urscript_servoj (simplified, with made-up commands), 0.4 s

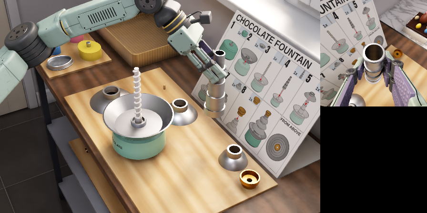R joints -22 108 70 71 74 70 6, 858 -296 1111, 35 -61 -71, -87 -50 0, 34. Torso joints 591. Base. Camera 95 -932 1767, 52 58 -62, 74 -67 0
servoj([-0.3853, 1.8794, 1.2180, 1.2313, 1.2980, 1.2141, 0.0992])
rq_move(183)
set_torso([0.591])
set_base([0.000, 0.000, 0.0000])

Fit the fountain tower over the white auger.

servoj([-0.3875, 1.8900, 1.2091, 1.2272, 1.2918, 1.2216, 0.0983])
rq_move(254)
